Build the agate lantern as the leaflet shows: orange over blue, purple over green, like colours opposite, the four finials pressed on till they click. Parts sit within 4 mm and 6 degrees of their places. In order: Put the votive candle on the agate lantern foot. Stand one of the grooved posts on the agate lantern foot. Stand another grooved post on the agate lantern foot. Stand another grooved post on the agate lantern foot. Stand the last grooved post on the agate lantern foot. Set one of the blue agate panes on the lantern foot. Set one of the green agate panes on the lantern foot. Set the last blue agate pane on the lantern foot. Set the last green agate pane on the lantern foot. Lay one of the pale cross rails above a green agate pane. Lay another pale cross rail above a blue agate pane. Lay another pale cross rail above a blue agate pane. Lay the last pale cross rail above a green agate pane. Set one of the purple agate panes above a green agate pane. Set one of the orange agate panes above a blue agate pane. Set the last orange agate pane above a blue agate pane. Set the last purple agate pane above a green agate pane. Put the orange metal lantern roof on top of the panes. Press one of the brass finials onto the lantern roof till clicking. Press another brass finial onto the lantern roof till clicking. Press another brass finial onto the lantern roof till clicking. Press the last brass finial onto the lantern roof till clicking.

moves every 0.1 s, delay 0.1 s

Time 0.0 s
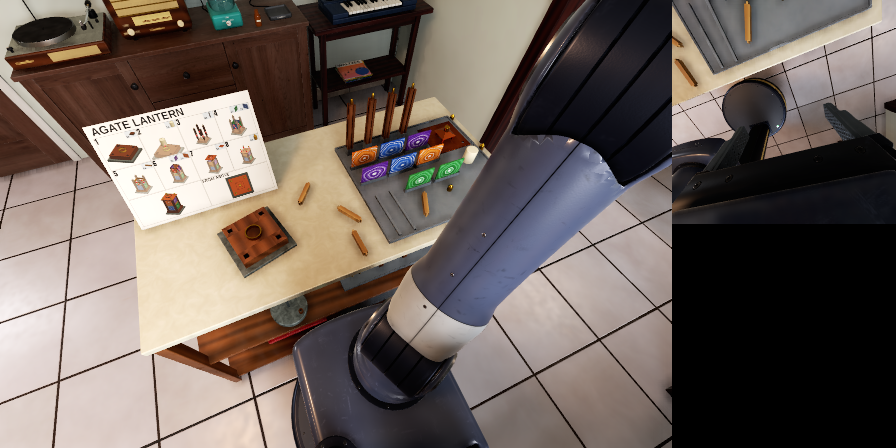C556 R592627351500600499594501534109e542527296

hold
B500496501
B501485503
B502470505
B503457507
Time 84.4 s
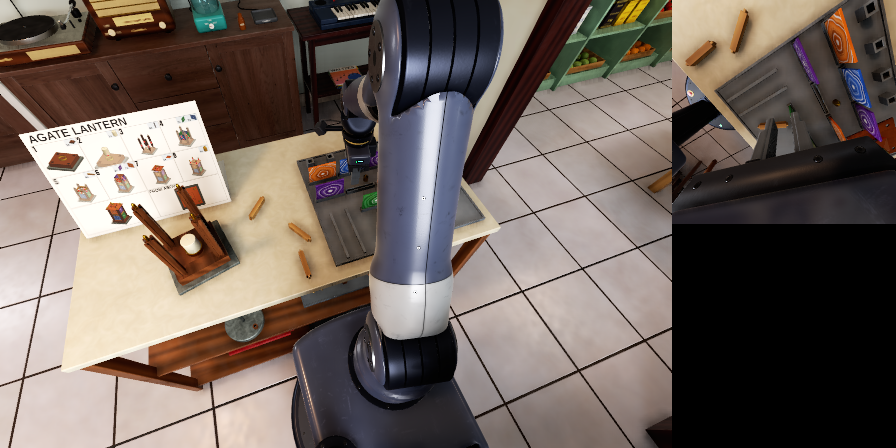C556 R511648384499600500488500599022e518534319

R542526513500486499500
R534524511501489499500
R523520507501492500500
R513515503500496500500
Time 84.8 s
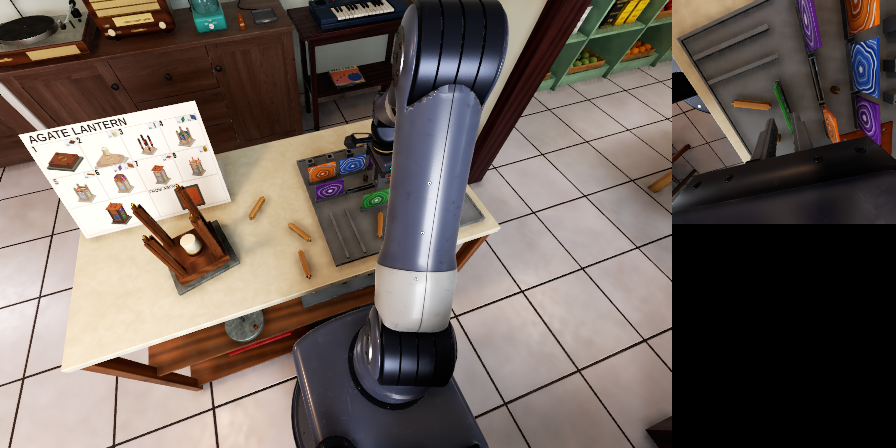C556 R527659390500600500469500595022e525540329

R505508501
hold
R500500500
hold
hold
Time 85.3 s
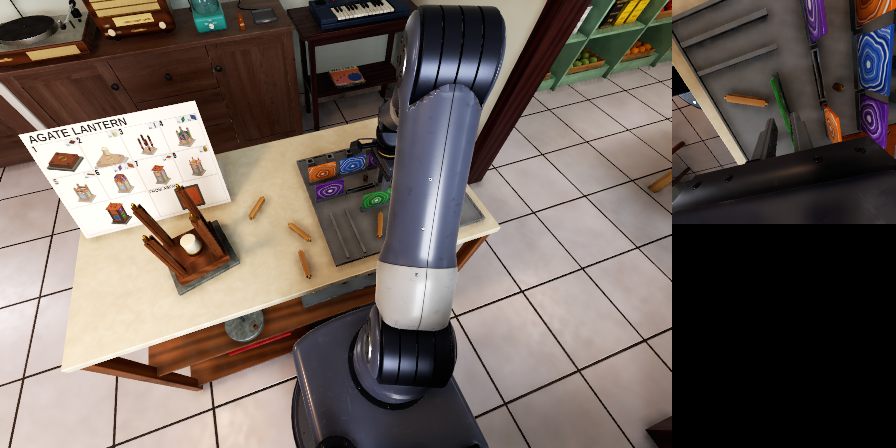C556 R529663390500600500467500594022e527542332

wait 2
R499499499
R499499499500499500500
hold
R500500499
hold
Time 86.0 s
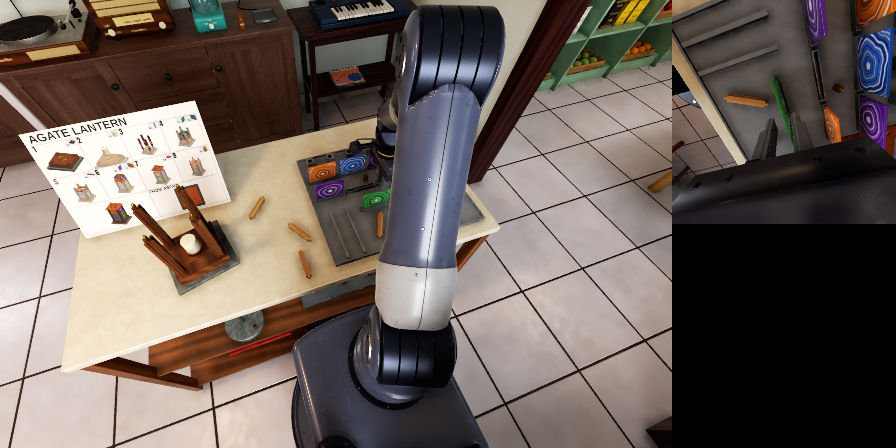C556 R529663390500600500466500594022e526542332

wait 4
R500508499
R500517498
R500519499
R500515499
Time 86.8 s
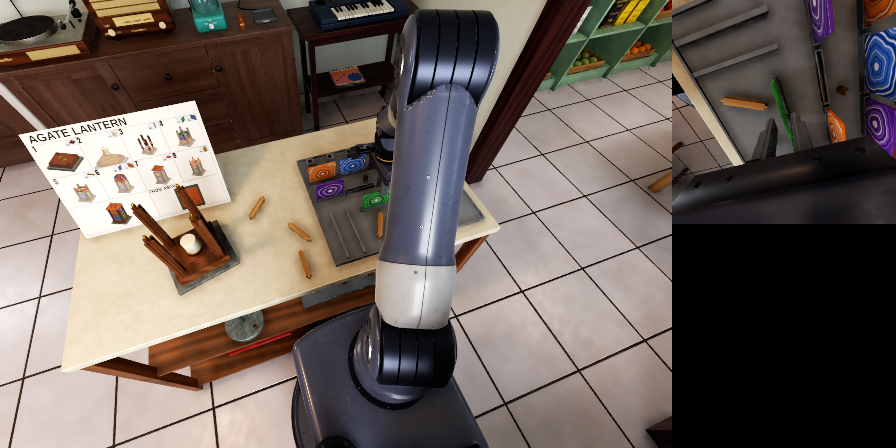C556 R529667390500600500466500594022e527544334

R500510499
R500505499
hold
hold
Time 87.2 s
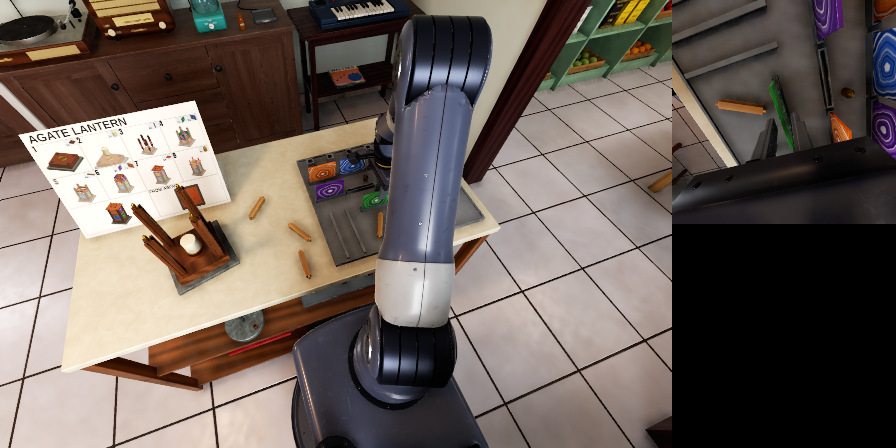C556 R529671390500600500466500594022e527546337

R501499499501500500478
hold
hold
hold
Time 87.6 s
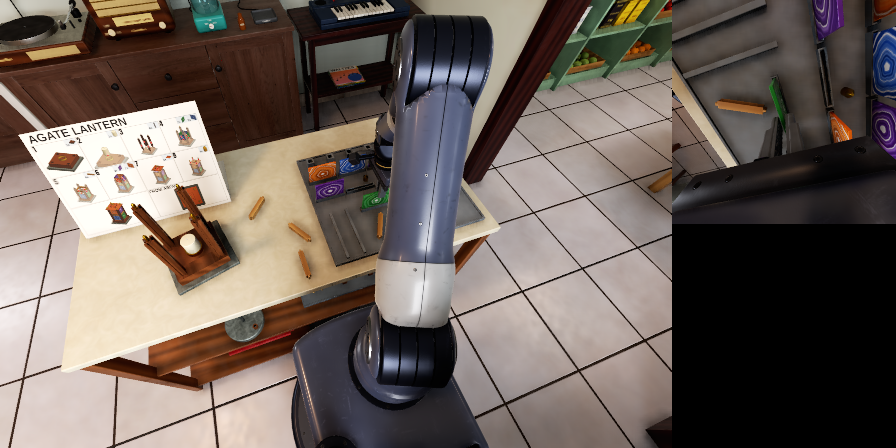C556 R529671390500600500466500594004e527546337

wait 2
R500498500
R500492500
R500484499
R500482499
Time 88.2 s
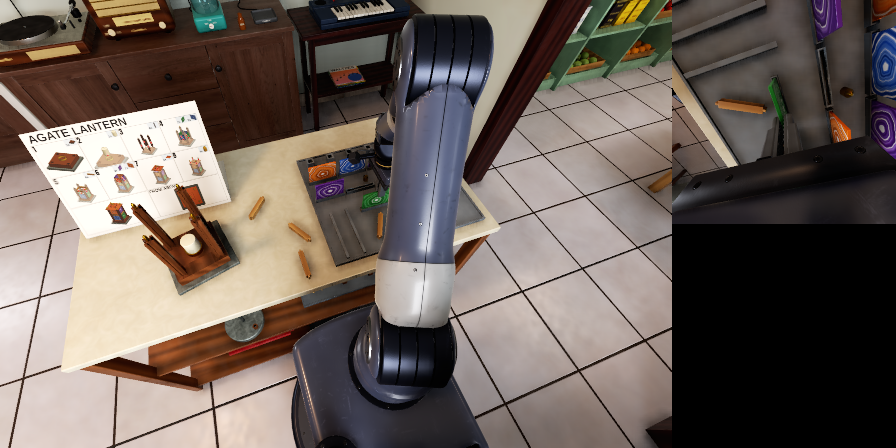C556 R529670390500600500466500594004e527546336

R500485499
R500492500
hold
hold
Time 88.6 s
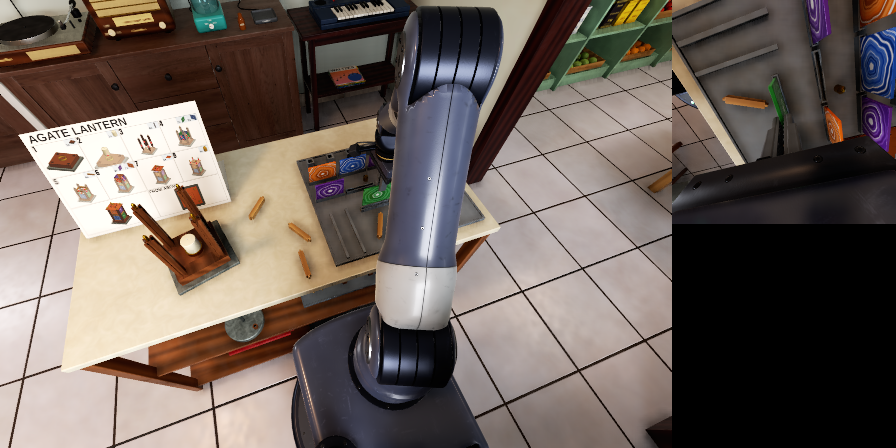C556 R529664390500600501466499594004e526543333

hold
hold
R498490498
R494480496
R483469492500499500500
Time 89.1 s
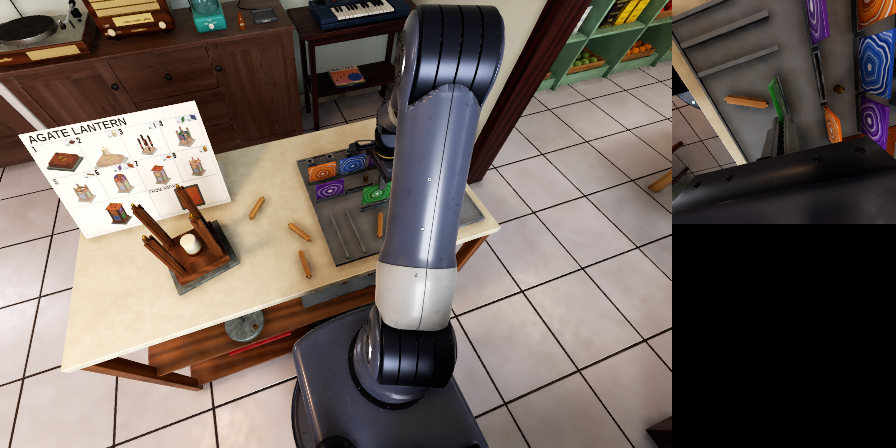C556 R528662390500600500466500594004e526542332

R471464487499498500500
R462463483500498500500
R458467481500497500500
R456471480500497500500
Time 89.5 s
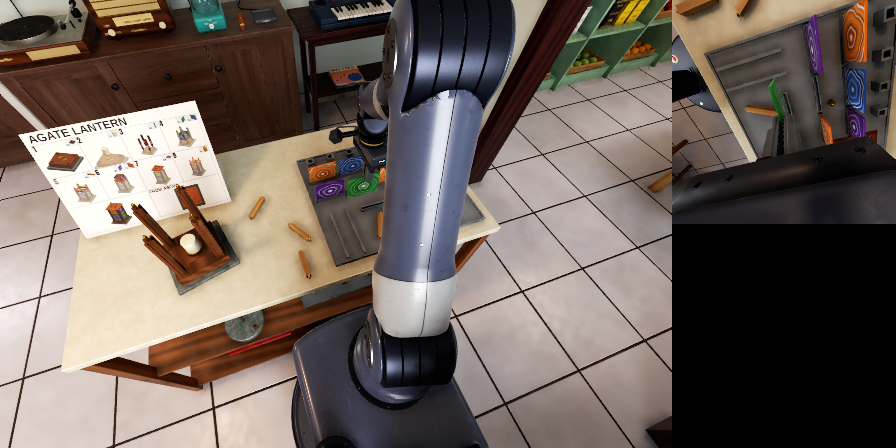C556 R515647384501600501464500593004e521534321

R455473480500497500500
R453475479500497500500
R452475479500497500500
R453477479500497500500
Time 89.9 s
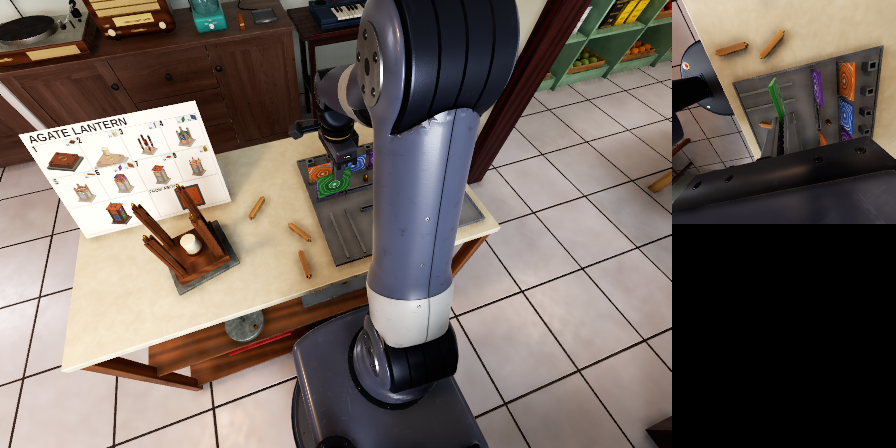C556 R495636375502600501460500592004e515529309

R452478479500497500500
R452479479499497500500
R451480479499497500500
R451479480500497500500
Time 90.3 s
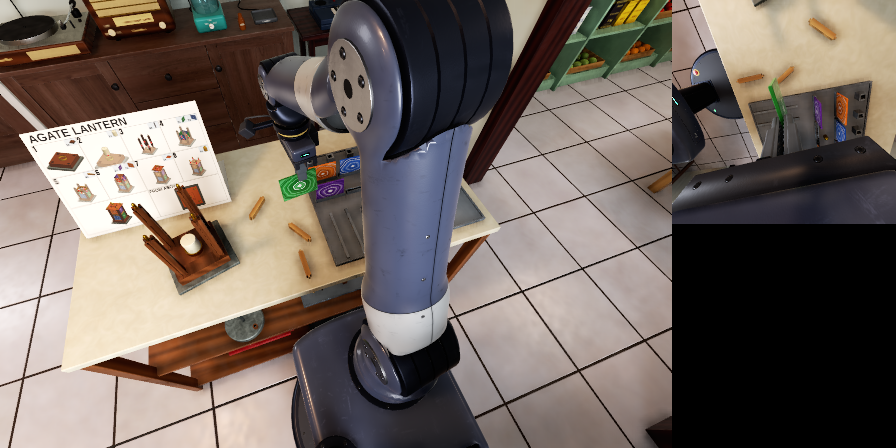C556 R475626366503600501456500590004e510527302

R450479479500497501500
R451479479500497501500
R452480479500497500500
R451481478500497500500
